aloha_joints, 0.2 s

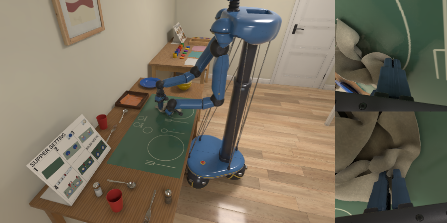R joints -34 28 57 0 -85 60, 507 68 774, 0 -1 -100, 44 90 -1, 10. L joints 11 -11 99 37 -83 -41, 403 140 780, 21 -57 -79, 51 76 -41, 2. Torso joints 704. Base. Camera 70 1452 1719, 22 -80 -56, -97 -26 -1
[0.189, -0.198, 1.734, 0.654, -1.443, -0.724, 0.02, -0.589, 0.486, 0.989, -0.008, -1.480, 1.050, 0.11, 0.704, 0.000, 0.000, 0.000]

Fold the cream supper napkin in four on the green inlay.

[0.184, -0.198, 1.740, 0.648, -1.441, -0.730, 0.00, -0.587, 0.483, 0.994, -0.008, -1.482, 1.040, 0.06, 0.703, 0.000, 0.000, 0.000]
